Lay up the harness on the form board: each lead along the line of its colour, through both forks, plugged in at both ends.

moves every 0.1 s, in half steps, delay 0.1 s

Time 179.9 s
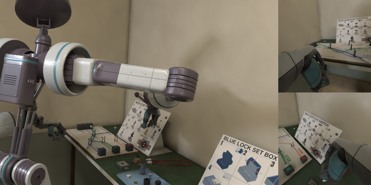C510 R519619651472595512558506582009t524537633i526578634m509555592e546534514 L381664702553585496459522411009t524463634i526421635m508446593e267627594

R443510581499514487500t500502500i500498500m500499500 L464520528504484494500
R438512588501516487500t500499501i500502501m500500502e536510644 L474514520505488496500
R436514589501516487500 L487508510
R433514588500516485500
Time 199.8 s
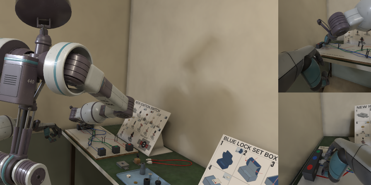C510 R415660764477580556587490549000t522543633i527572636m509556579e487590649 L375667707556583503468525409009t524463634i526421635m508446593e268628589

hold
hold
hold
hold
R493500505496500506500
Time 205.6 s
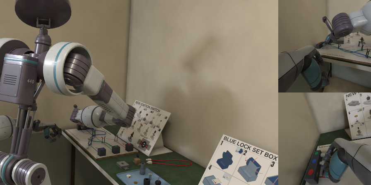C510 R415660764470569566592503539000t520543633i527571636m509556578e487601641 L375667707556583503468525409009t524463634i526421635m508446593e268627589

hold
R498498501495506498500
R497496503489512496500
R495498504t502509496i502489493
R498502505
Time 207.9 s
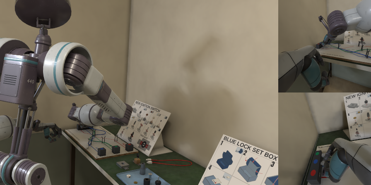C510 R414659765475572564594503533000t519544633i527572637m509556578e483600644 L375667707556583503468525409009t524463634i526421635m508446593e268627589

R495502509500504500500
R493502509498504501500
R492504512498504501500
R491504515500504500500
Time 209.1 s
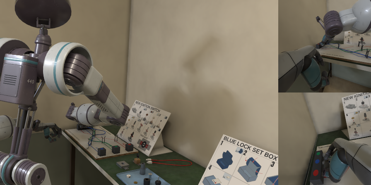C510 R413659766479572566596503528000t519544632i527572637m509556578e479601646 L375667707556583503468525409009t524463634i526421635m508446593e268628589

hold
hold
hold
R495502513498498501500
R494502516498494501500
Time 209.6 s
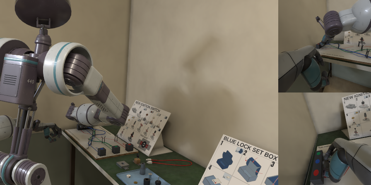C510 R413659766478573565596503529000t519544632i527572637m509556578e478601646 L375667707556583503468525409009t524463634i526421635m508446593e268627589

hold
R492502517
hold
R490502517
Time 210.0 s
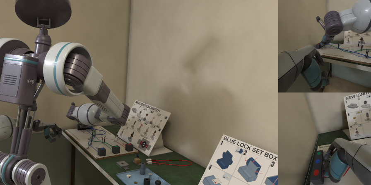C510 R413659767477573564595503531000t518544632i527572637m509556578e479600646 L375667707556583503468526409009t524463634i526421635m508446593e268628589

R491502519491500499500
R491500519484500498500e483480522
R491500519487496501500
R493502518496492506500
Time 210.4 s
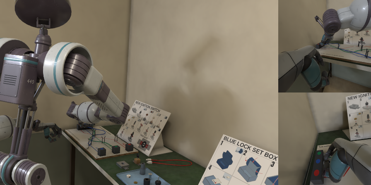C510 R413659767477577559595505531000t517545632i527572637m509556578e479598648 L375667707556583504468526409009t524463634i526421635m508446593e268628589

R495504518506492508500
R494506516511496506500
R494508516515500504500
R491508515516502502500
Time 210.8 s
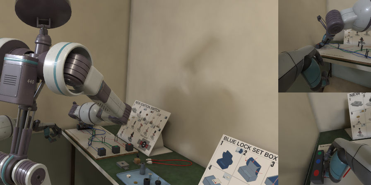C510 R413659767472572564594506535000t517544632i527572637m509556578e481600645 L375667707556583504468526409009t524463634i526421635m508446593e268628589

R490508513515506500500
R488508514512508497500e468524496
R488506514507510495500e460526498
R490504511499510494500e460520502
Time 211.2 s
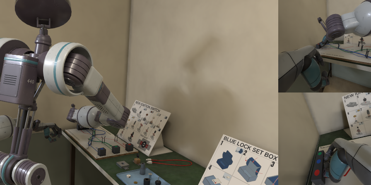C510 R412659768477567571595501530000t518544632i527572637m509556578e478605643 L375667707556583503468525409009t524463634i526421635m508446593e268627589

R490502513491508495500
R492502512488506497500
R493500514484500498500
R493500514482496499500
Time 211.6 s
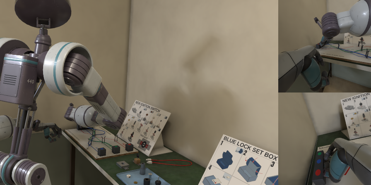C510 R412659768482574565597501526000t518544632i527572637m509556578e474605644 L375667707556583503468525409009t524463634i526421635m508446593e268627589

R493500514487494499500
R495500513493492499500
R495504513503492503500
R494506511511496506500
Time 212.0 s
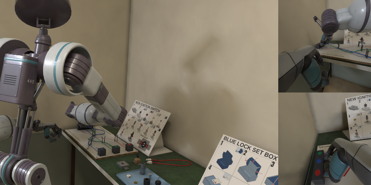C510 R412659768479576562595502530000t518544632i527572636m509556578e475604644 L375667707556583503468525409009t524463634i526421635m508446593e268627589

R494504511509498505500
R492504512
hold
hold
hold
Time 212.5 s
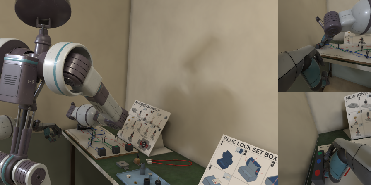C510 R412659768477573565595503530000t518544632i527572637m509556578e476605643 L375667707556583503468525409009t524463634i526421635m508446593e268627589

R495502509
R499502503
R502504499e509496501
R504504494
R507502491
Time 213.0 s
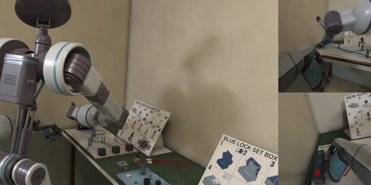C510 R412659767477573565595503531000t519544633i527571637m509556578e478605643 L375667707556583503468525409009t524463634i526421635m508446593e268628589

R508502488t507517492i504482489
Rt506519490i504481488
R505500491t505520489
R506500493
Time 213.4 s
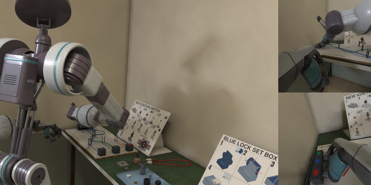C510 R413659766477573565595503531000t522543634i527571637m509556578e479605642 L375668707556583503468525409009t524463634i526421635m508446593e268628589

hold
hold
R502500499
R498500505
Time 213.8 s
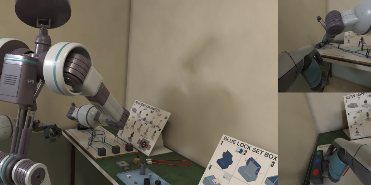C510 R413659766477573564595503531000t522543634i527571637m509556578e478605642 L375667707556583503468525409009t524463634i526421635m508446593e268628589

hold
Rt503518491i503482489
Rt504520489i504481487
hold
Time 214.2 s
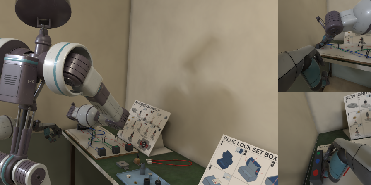C510 R413659767477573565595503531000t521544633i527571637m509556578e478605642 L375667707556583503468525409009t524463634i526421635m508446593e268628589

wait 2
Rt503515493i503485491
Rt501505498i501495497
Rt500499500i500501500
hold
Rt500498500i500501500
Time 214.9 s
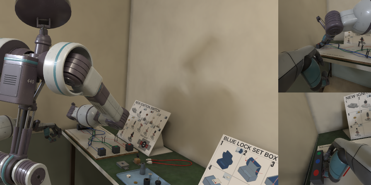C510 R413659767477573565595503531001t520543633i527572637m509556578e478605642 L375667707556583503468525409009t524463634i526421635m508446593e268628589

Rt500498500i500502500
Rt500496500i499504500
Rt501494500i499509499m500499504
Rt503493500i499511499m500499507
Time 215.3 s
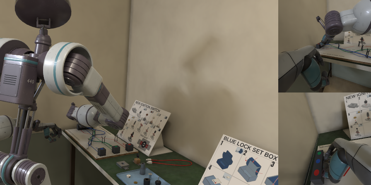C510 R413659767477573565595503531008t521538633i526578636m509556580e478605642 L375667707556583503468525409009t524463634i526421635m508446593e268628589

Rt503496500i499510499m500500507
Ri499506499m500500507
Rt502500501m500500507
Rt503500501i500501500m500499506
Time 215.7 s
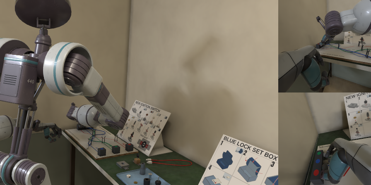C510 R413659767477573565595503531014t522536633i525585634m509555590e478605642 L375667707556583503468525409009t524463634i526421635m508446593e268628589

hold
Ri500499501m499499502
Rt503500500i500498501
Ri500498501m500500501
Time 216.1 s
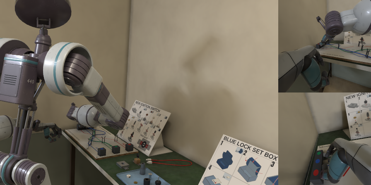C510 R413659767477573565595503531013t523536633i526584635m508554592e478605642 L375667707556583503468525409009t524463634i526421635m508446593e268628589

Rt503500500i500497500
hold
Ri500498500
hold
hold
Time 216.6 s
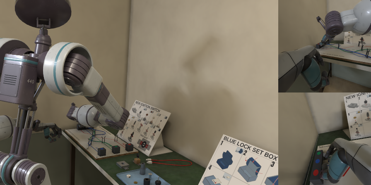C510 R413659767477573565595503531011t524536633i526580635m509554593e478605642 L375667707556583503468525409009t524463634i526421635m508446593e268628589

R497498503t503500501
R497490503
R497480503
R498468505e506486508
R497466503t501499500e508484508
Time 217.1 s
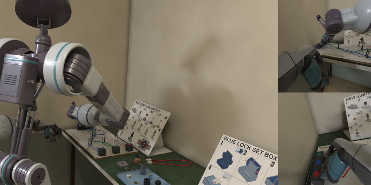C510 R413654767477573565595503531011t527536634i526580635m509554593e479604643 L375667707556583503468525409009t524463634i526421635m508446593e268628589

R500472500t498500500e507488506
R502480499
R500488500
hold
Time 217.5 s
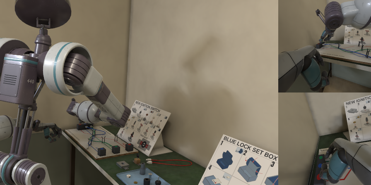C510 R413651767477573564595503531011t525536634i526580635m509554593e480602644 L375667707556583503468525409009t524463634i526421635m508446593e268627589

hold
R508486492500498500500
R518472481500496500500
R537464464497494499500e559484479
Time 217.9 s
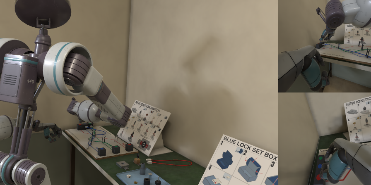C510 R415647764476573564595503532011t524536634i526580635m509554593e483601642 L375667707556583503468525409009t524463634i526421635m508446593e268627589

R554466448493492499500e579478466
R566466437493488499500e595476453
R571468428493486499500e599472442
R574472425490486498500e599470436
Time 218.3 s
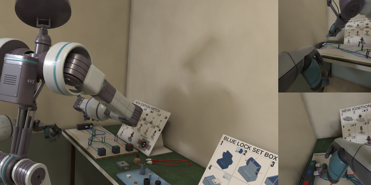C510 R429640749472576558592503540011t524536634i526580635m509554593e502597633 L375667707556583503468525409009t524463634i526421635m508446593e268627589

R574472425490486498500e594466431
R575476422490484498500e592464426
R576476424490484498500e589458423
R576478424490486498500e583454421
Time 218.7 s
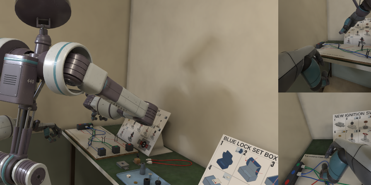C510 R445635732468580550587504549011t524536634i526580635m509554593e522589617 L375667707556583503468525409009t524463634i526421635m508446593e268627589

R576480424492486497500e579452416
R575482422492484497500e574450409
R575480422490484498500e569448407
R576478424490486498500e561444404
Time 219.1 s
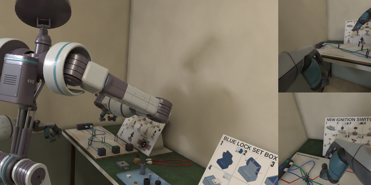C510 R461631715465584542581505558011t524536634i526580635m509554593e537579598 L375667707556583503468525409009t524463634i526421635m508446593e268627589

R576482424492486497500e555442400
R576480424491484495500e550438398
R577484421491484495500e544438394
R575480422492486497500e537438393
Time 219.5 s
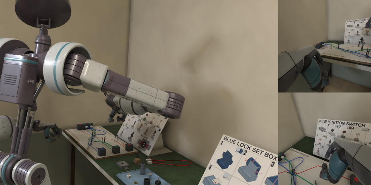C510 R475627700465587534576505565011t524536634i526580635m509554593e548566576 L375667707556583503468525409009t524463634i526421635m508446593e268627589

R575482422492486497500e527438390
R575484422491486495500e521438391
R576482424493486494500e513436390
R575486422492486497500
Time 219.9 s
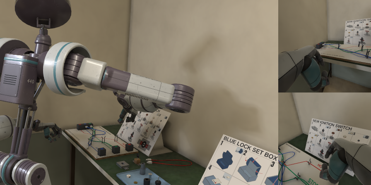C510 R491624682465590526569506572011t524536634i526580635m509554593e552553552 L375667707556583503468525409009t524463634i526421635m508446593e268627589

R576482424492486497500
R576484424493486494500
R575484422493486494500
R575484422493486494500
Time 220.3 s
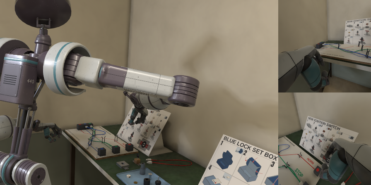C510 R509620663466593517560507579011t524536634i526580635m509554593e550541529 L375667707556583503468525409009t524463634i526421635m508446593e268627589

R572484425493486494500
R567486432494488496500
R557490441496490495500
R542492456497492497500
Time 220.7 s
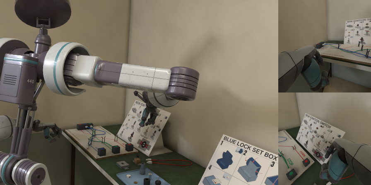C510 R522617648469594511554508584011t524536634i526580635m509554593e545532512 L375667707556583503468525409009t524463634i526421635m508446593e268627589

R528494473497494499500
R514498487
hold
hold
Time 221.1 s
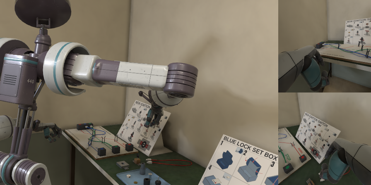C510 R525617646469595510552509585011t524536634i526580635m509554593e543530508 L375667707556583503468525409009t524463634i526421635m508446593e268627589

hold
hold
L512496497496506502500
L526490495493512505500
L544484492491518508500
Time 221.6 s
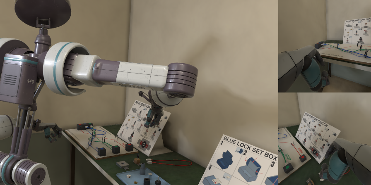C510 R525617645469595510552509585011t524536634i526580635m509554593e543530508 L378666706554584499463523410009t524463634i526421635m508446593e267627593

L556480489488524512500
L568474486488530514500
L574470484487532516500e516506608
L576468480488534514500e528508610
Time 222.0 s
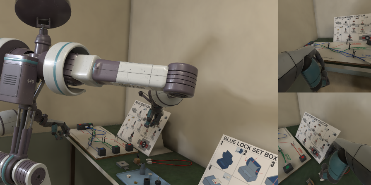C510 R525617646469595509552509585011t524536634i526580635m509554593e543530508 L393661702541589480442509419009t524463634i526421635m508446593e269629612

L578468479490536513500e533506612
L578468475491538510500e540504609
L577464476494540507500e551502602
L574468475495540504500
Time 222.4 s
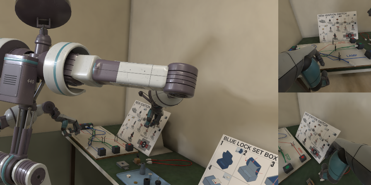C510 R525617646469595509552509585011t524536634i526580635m509554593e543530508 L408654696527590466421500438009t524463634i526421635m508446593e278630635

L570470474496538502500
L561474474498538501500
L554480474500540500500
L547484473502540499500
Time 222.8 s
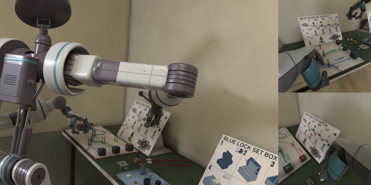C510 R525617646469595509552509585011t524536634i526580635m509554593e543530508 L419650691516590460408499460009t524463634i526421635m508446593e289630651

L543490473502540499500
L536494473502538499500
L533498475501538497500e549502533
L530506474501538497500
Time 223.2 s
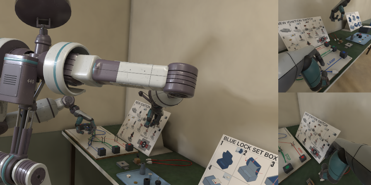C510 R525617646469595509552509585011t524536634i526580635m509554593e543530508 L427648685505591459401500488009t524463634i526421635m508446593e300630660

L526518474502534499500
L522532480502528499500
L516542482500520500500
L508540488500512500500
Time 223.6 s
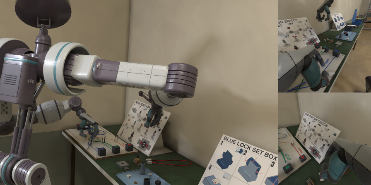C510 R525617646469595509552509585011t524536634i526580635m509554593e543530508 L431655680496591459400500510009t524463634i526421635m508446593e307630663

L504532494
L501520497
L500506500500500500500
hold
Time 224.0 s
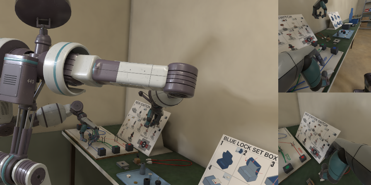C510 R525617646469595510552509585011t524536634i526580635m509554593e543530508 L431659679495591459401500512009t524463634i526421635m508446593e308631662

hold
hold
L500510496
L499520494
R500500500 L501526491
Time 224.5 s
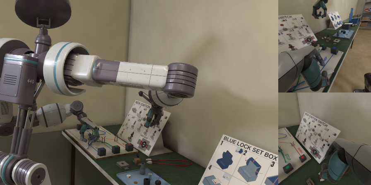C510 R525617646469595510552509585011t524536634i526580635m509554593e543530508 L431661678495591459401500512009t524463634i526421635m508446593e308631661

L501524491
L501524491
L499522492
L498518490
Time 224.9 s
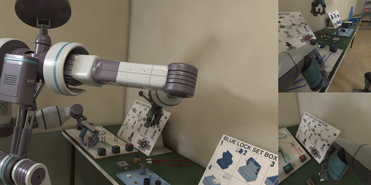C510 R525617646469595510552509585011t524536634i526580635m509554593e543530508 L431666677495591459401500512009t524463634i526421635m508446593e307633659

L499514492
L499510494
hold
hold
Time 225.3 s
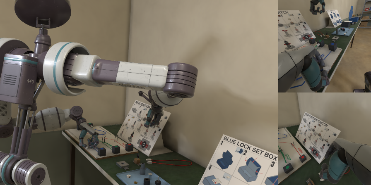C510 R525617646469595510552509585011t524536634i526580635m509554593e543530508 L431667676495591460401500512009t524462632i526421635m508446593e307633659

hold
hold
L500504496
L499502494t499501502i499500500
L499502494
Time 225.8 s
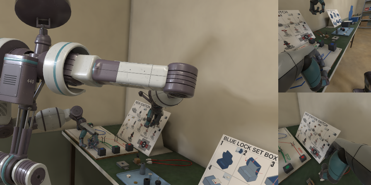C510 R525617646469595510552509585011t524536634i526580635m509554593e543530508 L431667675495591460401500512009t524462633i526421635m508446593e307633658

Lt500502502
Lt500502502
hold
Lt500500501i500502500
L499506498t501496500i501505500
hold
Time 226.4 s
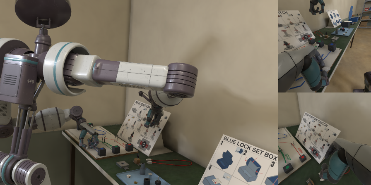C510 R525617646469595510552509585011t524536634i526580635m509554593e543530508 L431667675495591460401500512006t524461633i527424635m508446593e307633658

Li500505500
L500506500t499498500i500505500
Lt499498501i500505500
Lt499501500i500501499
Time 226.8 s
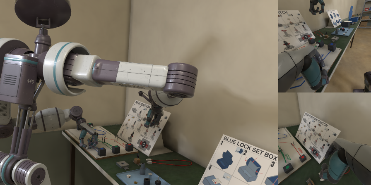C510 R525617646469595510552509585011t524536634i526580635m509554593e543530508 L431667675495591460401500512002t525459633i527428636m508446593e307633658

Lt500498499i501502498m500500498
Lt500496498i501505497m500501496
Lt500495498
Lt500494498i501506497m500500496
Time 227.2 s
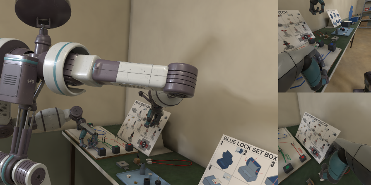C510 R525617646469595510552509585011t524536634i526580635m509554593e543530508 L431668675495591460401500512001t525459632i527429635m508446589e307633658

Lm500500496
Lm500500496
Li501506498m500500496
Lm500500496
